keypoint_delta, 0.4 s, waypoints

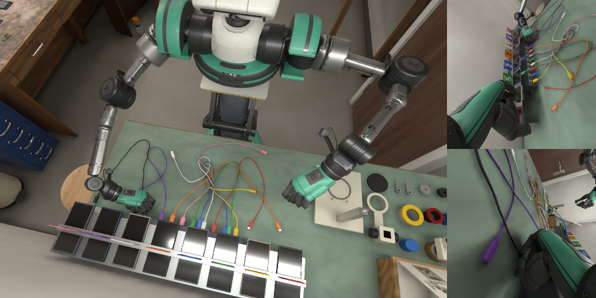R -310 908 148, 18 82 -55, 96 -3 27, 0, tips 18 35 105, 19 57 107, 7 43 71, -10 40 62, -21 39 56. L 226 678 147, 8 93 -36, 97 0 23, 14, tips 17 -26 106, 17 -68 108, 6 -44 75, -10 -40 66, -21 -39 60. Base. Camera 909, 0 91 42, 100 0 0

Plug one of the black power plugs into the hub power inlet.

R505480512485500496495500496t501507497i501492496m500500495r500500496l500500497 L500500500504500500496500498t499501500i500500500m500500499r500500499l500499499 B500501500
